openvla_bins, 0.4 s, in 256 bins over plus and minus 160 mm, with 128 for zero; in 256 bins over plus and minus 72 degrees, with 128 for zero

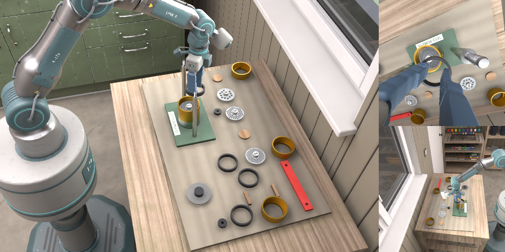R 27 -152 1440, -3 70 72, 39 -65 65, 31. Base. Camera 1182, 0 -64 -77

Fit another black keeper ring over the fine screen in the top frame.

114 154 134 127 128 129 104 128 128 128
